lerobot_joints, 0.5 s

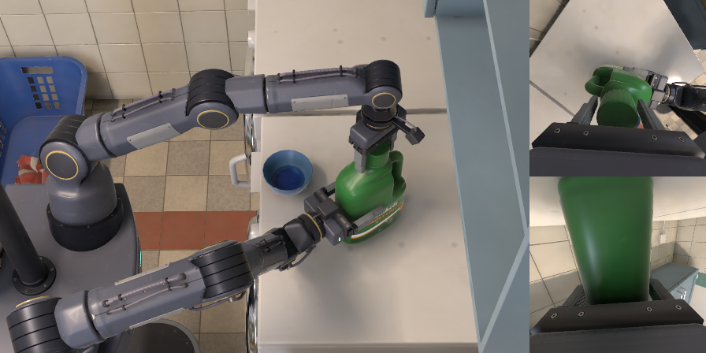R joints -18 84 10 75 -14 -58 -21, 658 188 120, 83 56 4, -56 83 0, 89. L joints -11 64 -26 22 3 96 131, 672 198 253, 0 0 -100, -75 -66 0, 71. Torso joints 583. Camera 519 -836 1719, -4 56 -83, 100 1 -4
{"right_j1.pos": -18.3, "right_j2.pos": 84.0, "right_j3.pos": 9.9, "right_j4.pos": 74.8, "right_j5.pos": -14.0, "right_j6.pos": -58.0, "right_j7.pos": -21.2, "right_grip.pos": 81, "left_j1.pos": -11.3, "left_j2.pos": 64.2, "left_j3.pos": -25.8, "left_j4.pos": 21.6, "left_j5.pos": 3.0, "left_j6.pos": 96.3, "left_j7.pos": 131.4, "left_grip.pos": 65, "t1.pos": 583.3}

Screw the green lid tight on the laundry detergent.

{"right_j1.pos": -18.4, "right_j2.pos": 84.0, "right_j3.pos": 9.6, "right_j4.pos": 74.9, "right_j5.pos": -14.2, "right_j6.pos": -57.9, "right_j7.pos": -21.5, "right_grip.pos": 74, "left_j1.pos": -11.1, "left_j2.pos": 64.4, "left_j3.pos": -25.8, "left_j4.pos": 21.1, "left_j5.pos": 3.1, "left_j6.pos": 96.7, "left_j7.pos": 131.6, "left_grip.pos": 17, "t1.pos": 583.2}
